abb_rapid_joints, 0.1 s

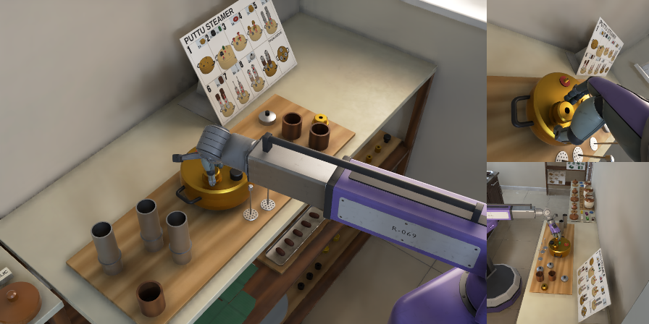R joints -31 88 156 -32 -69 63, 698 300 131, -1 -1 -100, 91 -42 -1, 53, tips 15 13 122, 24 82 123, 6 82 123, -9 31 78, -19 33 70. Torso joints 700. Base. Camera -201 689 1148, 62 -33 -71, -48 -88 -1
MoveAbsJ [-31.5,87.6,156.5,-32.2,-69.0,62.8], vmax, fine, tool0;
g_MoveTo 53.4;
Set_thumb [15.3,13.3,121.9];
Set_index [23.7,81.9,122.7];
Set_middle [6.3,81.6,122.9];
Set_ring [-9.0,30.9,78.1];
Set_little [-18.6,32.5,70.4];
Set_torso [700.1];
Set_base [0.0,0.0,0.0];

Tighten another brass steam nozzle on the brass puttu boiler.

MoveAbsJ [-26.8,87.5,124.4,-15.4,-53.6,27.0], vmax, fine, tool0;
g_MoveTo 53.8;
Set_thumb [15.4,13.2,121.9];
Set_index [23.7,82.2,122.7];
Set_ring [-9.1,30.8,77.6];
Set_little [-18.1,32.8,71.0];
